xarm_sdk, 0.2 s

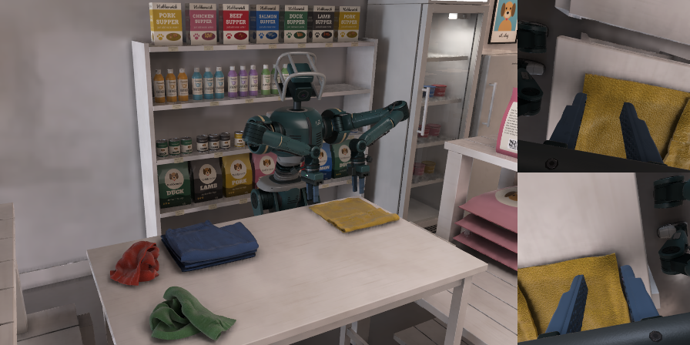R 334 -89 955, 12 1 -99, -99 0 -12, 38. L 343 155 956, 14 0 -99, 99 0 14, 38. Base. Camera 1912 -1158 1723, -84 43 -33, 45 89 1
right.set_servo_cartesian([333.5, -89.3, 955.5, -172.9, 0.3, -89.9])
right.set_gripper_position(291)
left.set_servo_cartesian([342.6, 155.0, 956.0, 171.8, 0.0, 90.0])
left.set_gripper_position(292)
base.move(0.0, 0.0, 0.0)

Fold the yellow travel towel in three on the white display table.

right.set_servo_cartesian([333.6, -89.3, 952.0, -172.9, 0.3, -89.9])
left.set_servo_cartesian([341.6, 154.8, 952.5, 171.8, 0.0, 90.0])
base.move(0.0, -0.2, 0.0)
